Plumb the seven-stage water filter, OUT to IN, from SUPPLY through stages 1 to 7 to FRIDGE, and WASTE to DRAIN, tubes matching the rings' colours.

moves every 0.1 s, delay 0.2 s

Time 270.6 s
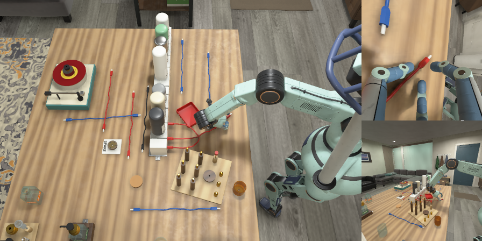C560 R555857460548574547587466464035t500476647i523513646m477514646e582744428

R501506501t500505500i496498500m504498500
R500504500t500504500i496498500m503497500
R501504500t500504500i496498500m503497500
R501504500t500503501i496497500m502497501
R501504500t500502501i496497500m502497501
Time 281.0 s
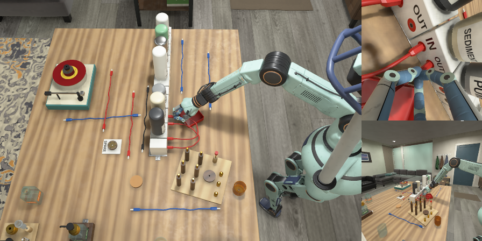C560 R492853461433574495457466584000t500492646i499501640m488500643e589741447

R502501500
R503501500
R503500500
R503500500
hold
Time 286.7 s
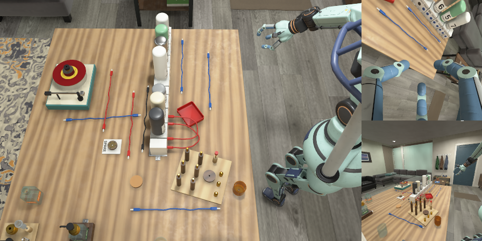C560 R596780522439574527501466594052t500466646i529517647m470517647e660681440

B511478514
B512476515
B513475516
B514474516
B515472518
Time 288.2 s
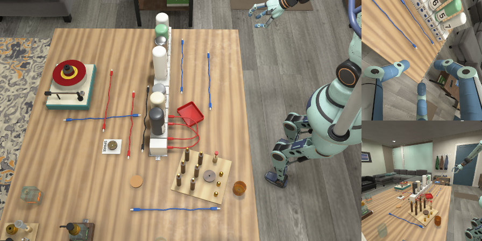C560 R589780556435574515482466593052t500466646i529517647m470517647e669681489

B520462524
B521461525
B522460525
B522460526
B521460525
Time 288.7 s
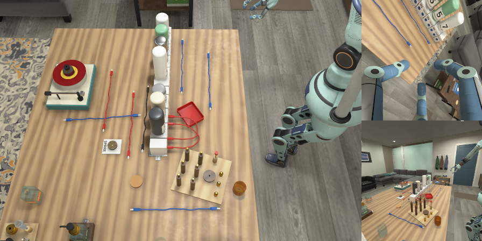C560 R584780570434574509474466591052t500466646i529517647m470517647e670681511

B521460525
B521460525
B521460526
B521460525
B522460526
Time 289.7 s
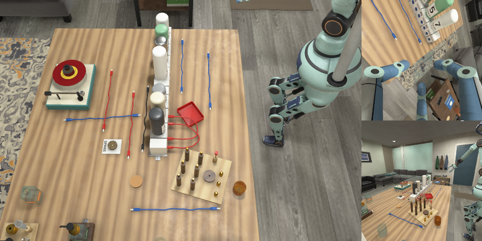C560 R569780600433574496457466584052t500466646i529517647m470517647e664681558

B520462524
B519464523
B519464522
B518466521
B518467521
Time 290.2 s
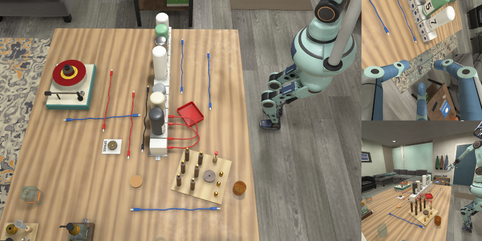C560 R560780612434574490450466580052t500466646i529517647m470517647e659681579

B517468521
B516469520
B516469519
B515471518
B515472517
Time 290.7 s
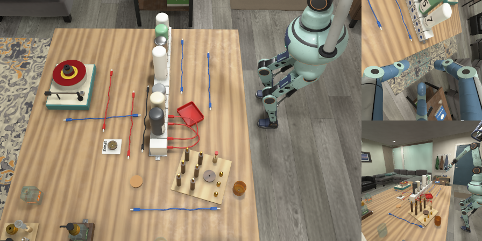C560 R551780622435574485444466575052t500466646i529517647m470517647e653681597

B514474516
B513476516
B512477515
B511478514
B510480512
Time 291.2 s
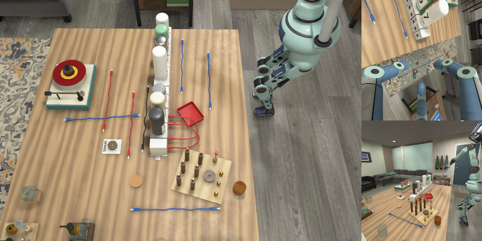C560 R543780631436574480439467572052t500466646i529517647m470517647e646681612

B509482511
B508484510
B508485509
B507487508
B506489507
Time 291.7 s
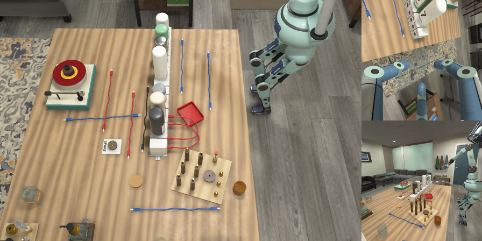C560 R538780636437574477436467569052t500466646i529517647m470517647e641681622

B505491506
B504492505
B503494504
B501496502
hold
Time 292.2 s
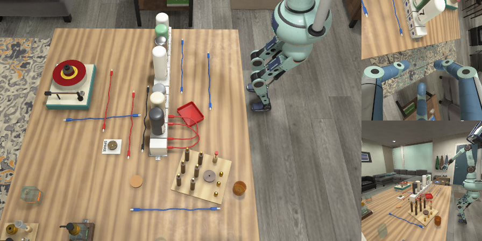C560 R534780638438574476434466567052t500466646i529517647m470517647e638681627

B500499502
B501497507
B501494512
B500491518
B500488525
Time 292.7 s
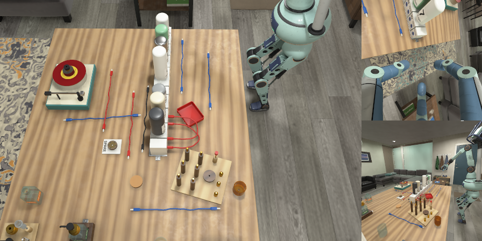C560 R534780638438574475433466566052t500466646i529517647m470517647e637681628

B500485531
B500482536
B501479541
B501477547
B501475551
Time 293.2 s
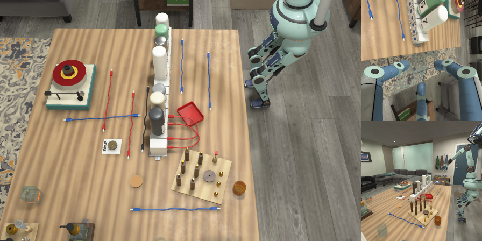C560 R533780633441575469427466559052t500466646i529517647m470517647e637681634

B502472555
B502470560
B502468565
B502467568
B502465571
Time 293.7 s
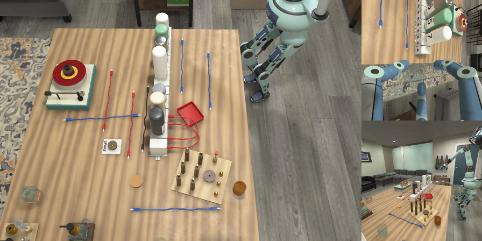C560 R532780623448575458416466543052t500466646i529517647m470517647e634681644

B502463574
B503462577
B503462578
B503461580
B503460581
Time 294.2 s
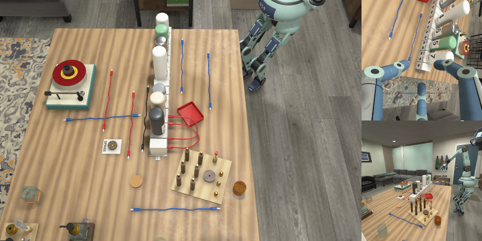C560 R534780609461574446408466520052t500466646i529517647m470517647e626681656

B503461580
B503460581
B503461579
B503461579
B503462577
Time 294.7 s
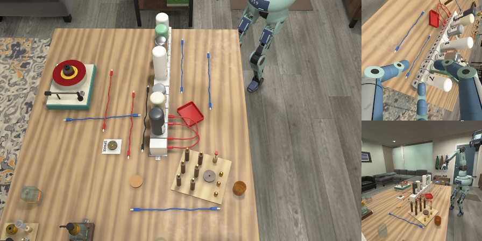C560 R540780594479574437406466491052t500466646i529517647m470517647e615681667

B502463576
B502464573
B502466569
B502468566
B502470562
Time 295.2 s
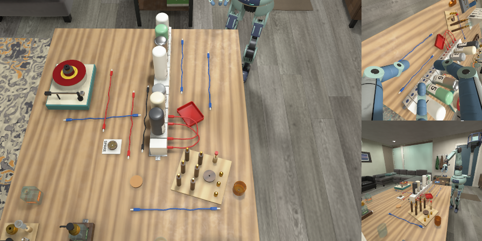C560 R550780583498574433413466465052t500466646i529517647m470517647e601681674

B502471557
B501473554
B501476549
B501479543
B501481538
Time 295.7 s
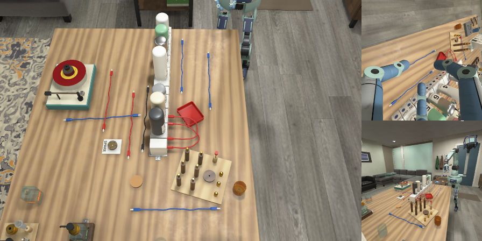C560 R561780576514575435423466445052t500466646i529517647m470517647e588681676

B500484533
B500487527
B500489522
B500492516
B500496509
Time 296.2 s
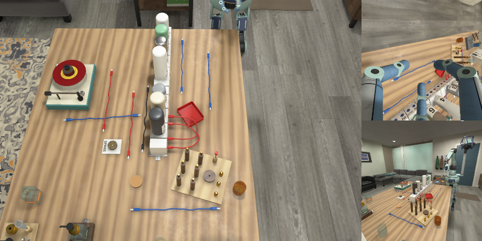C560 R567780573523574437432466435052t500466646i529517647m470517647e581681676

B500498503
B501495500
B501489500
B502481500
B502474500
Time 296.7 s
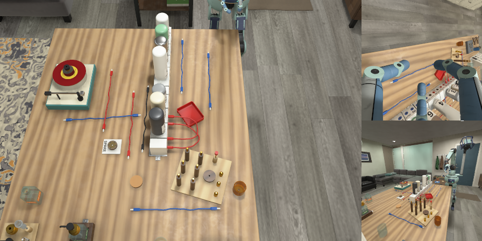C560 R569780573525574438434466433052t500466646i529517647m470517647e579681676

B503470500
B503468500
B503468500
B502469500
B502473500
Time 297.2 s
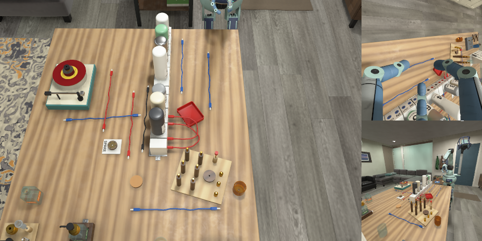C560 R555780571525574438434466433052t500466646i529517647m470517647e565681675

B502479500
B502486500
B501493500
B501496500
B504492500
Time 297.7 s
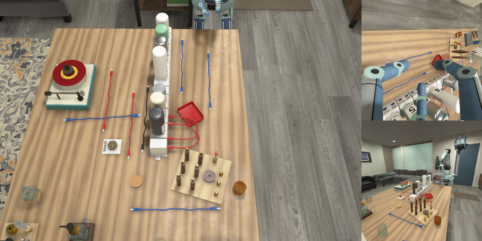C560 R541780570525574438434467433052t500466646i529517647m470517647e552681673

B508485500
B512477500
B515471500
B517468500
B518467500
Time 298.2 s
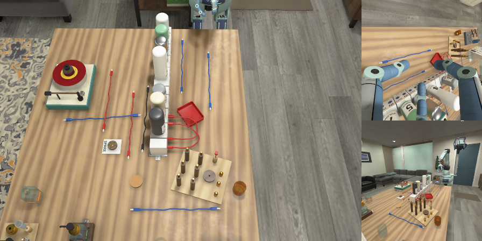C560 R536780567525574438434466433052t500466646i529517647m470517647e546681670

B517469500
B515472500
B513476500
B509482500
B505489500
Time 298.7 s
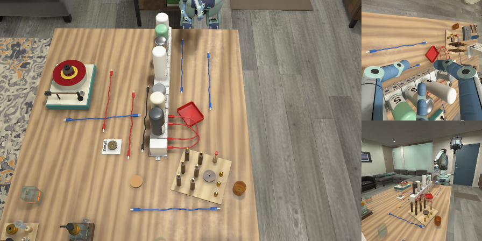C560 R518780557525574438434467433052t500466646i529517647m470517647e529681661

hold
hold
hold
hold
hold
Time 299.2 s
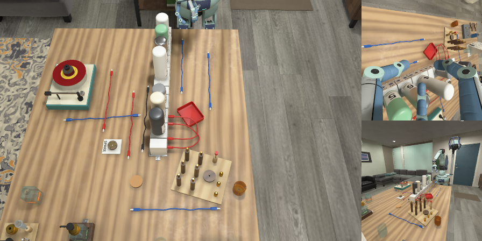C560 R513780555525574438434467433052t500466646i529517647m470517647e523681658

hold
hold
R495500499498501499500
R487501497496502499500
R475502494493504497500
